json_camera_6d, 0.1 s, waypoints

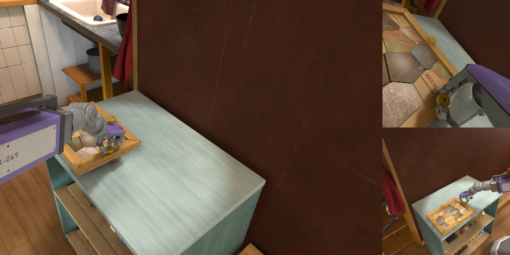R -283 70 999, -11 81 58, 45 -48 75, 20, tips 15 29 122, 24 63 123, 6 66 123, -8 29 64, -17 31 56. Base. Camera 719, 10 -81 -58
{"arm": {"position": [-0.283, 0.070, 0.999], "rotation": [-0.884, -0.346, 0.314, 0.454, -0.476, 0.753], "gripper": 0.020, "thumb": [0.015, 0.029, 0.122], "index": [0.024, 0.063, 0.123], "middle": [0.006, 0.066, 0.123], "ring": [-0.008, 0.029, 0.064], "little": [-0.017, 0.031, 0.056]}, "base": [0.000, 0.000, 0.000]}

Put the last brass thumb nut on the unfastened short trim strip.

{"arm": {"position": [-0.282, 0.069, 0.999], "rotation": [-0.425, -0.568, 0.705, 0.899, -0.175, 0.401], "gripper": 0.006, "thumb": [0.016, 0.041, 0.118], "index": [0.023, 0.056, 0.121], "middle": [0.006, 0.059, 0.121], "ring": [-0.009, 0.029, 0.062], "little": [-0.016, 0.030, 0.058]}, "base": [0.000, -0.001, 0.000]}
